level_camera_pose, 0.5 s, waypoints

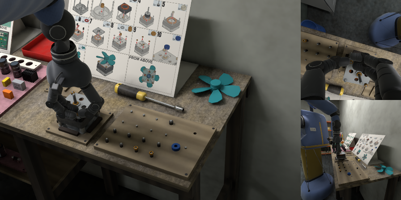R -241 703 850, -1 100 -1, -96 -1 26, 2, tips 0 -14 159, 15 7 157, -15 15 161. Camera 766, -5 62 79, 100 7 0
R440676463499600499404499526002t500500500i500500500m500500500

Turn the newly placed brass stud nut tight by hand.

R441676463499600500423499436009t500498500i500508502m500501499
